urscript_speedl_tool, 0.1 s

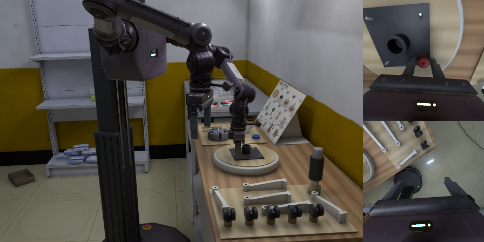R 52 356 1041, 0 100 0, -39 0 -92, 110. L 236 628 1457, 0 100 0, -8 0 -100, 40. Base. Camera 693, -1 30 95, 100 3 0

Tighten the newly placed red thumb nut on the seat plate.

speedl(in_tool([0.000, 0.000, 0.000, 0.00, 0.00, 0.00]), a=5) # right
rq_move(0) # right
speedl(in_tool([-0.003, -0.006, 0.005, 0.00, 0.00, -2.12]), a=5) # left
rq_move(163) # left
set_base([0.000, 0.000, 0.00])
